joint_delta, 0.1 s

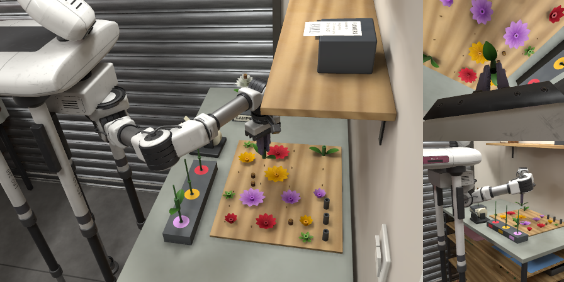R joints 46 104 -84 102 -75 92 -83, 733 61 166, 1 1 -100, -64 -77 -1, 14. Torso joints 636. Base. Camera 910 -976 997, -26 76 -60, 96 25 -10

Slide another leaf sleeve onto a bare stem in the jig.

R577524535585541506615496 B500500500
